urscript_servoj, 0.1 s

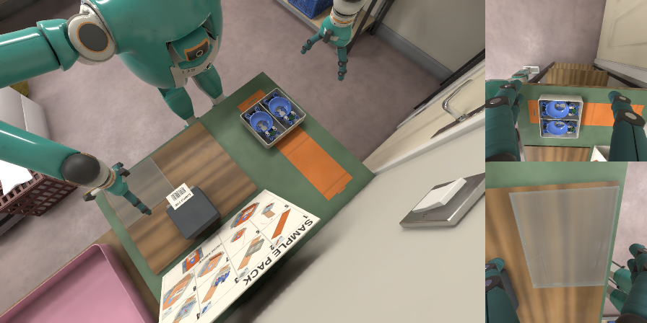R joints 62 116 -63 127 -84 59 32, 337 -432 51, 0 0 -100, -100 0 0, 126, tips 0 -96 131, 12 94 134, -12 95 133. L joints 96 86 -59 116 -79 94 54, 445 281 176, 0 0 -100, 100 0 0, 126, tips 0 75 145, 12 -74 147, -12 -74 147. Torso joints 413. Base. Camera 690 -235 759, -26 18 -95, 65 76 -4
servoj([1.0756, 2.0196, -1.0972, 2.2113, -1.4610, 1.0237, 0.5521]) # right
rq_move(0) # right
set_thumb([0.000, -0.096, 0.131]) # right
set_index([0.012, 0.094, 0.134]) # right
set_middle([-0.012, 0.095, 0.133]) # right
servoj([1.6681, 1.4937, -1.0318, 2.0257, -1.3815, 1.6390, 0.9509]) # left
rq_move(0) # left
set_thumb([0.000, 0.075, 0.145]) # left
set_index([0.012, -0.074, 0.147]) # left
set_middle([-0.012, -0.074, 0.147]) # left
set_torso([0.413])
set_base([0.000, 0.000, 0.0000])

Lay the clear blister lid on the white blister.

servoj([1.0345, 1.9767, -1.1217, 2.2000, -1.5305, 0.9764, 0.5842]) # right
set_index([0.012, 0.096, 0.132]) # right
set_middle([-0.012, 0.096, 0.133]) # right
